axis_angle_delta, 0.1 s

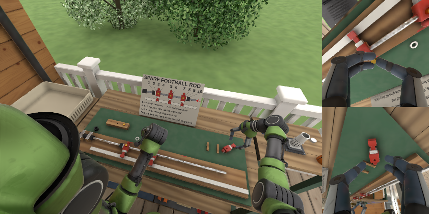R 675 -139 87, -28 20 -94, -60 -80 1, 42, tips 0 -30 145, 12 29 146, -12 29 146. L 411 276 97, -1 1 -100, 46 89 0, 0, tips 0 10 128, 12 -8 129, -12 -8 130. Base. Head 29 47. Camera 102 38 837, 60 33 -73, 48 -88 0

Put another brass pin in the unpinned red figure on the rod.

right position: 0.0 0.0 0.0; index: 0.0 0.0 0.0; middle: 0.0 0.0 0.0
left position: -0.6 -2.3 -0.3; rotation: -0.73 -0.42 0.54 0.7; gripper: 0.0; thumb: 0.0 -0.3 -0.2; index: 0.0 0.2 0.0; middle: 0.0 0.4 -0.2
base: 0.0 0.0 0.0
